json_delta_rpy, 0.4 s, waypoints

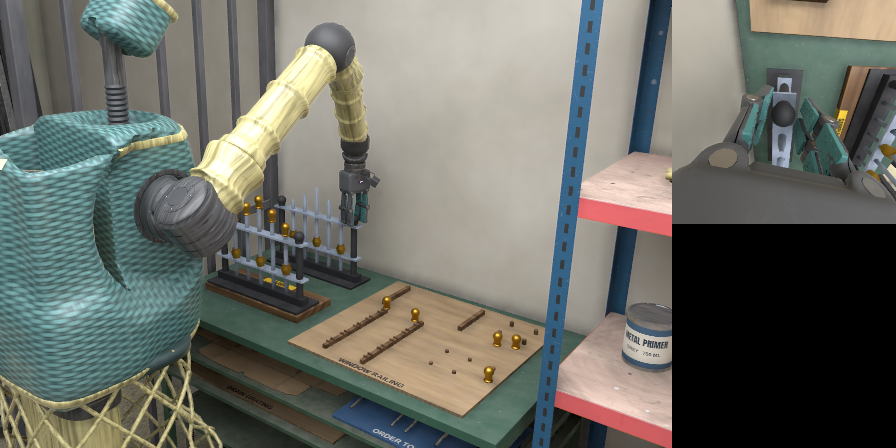R 820 33 216, 1 1 -100, -99 17 -1, 39. Base. Camera -709 -1331 915, 69 65 -33, 69 -73 0

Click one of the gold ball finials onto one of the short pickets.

{"arm": {"position": {"x": -0.8, "y": -4.0, "z": 37.5}, "rotation": {"roll": 0.0, "pitch": 0.0, "yaw": 0.1}}}
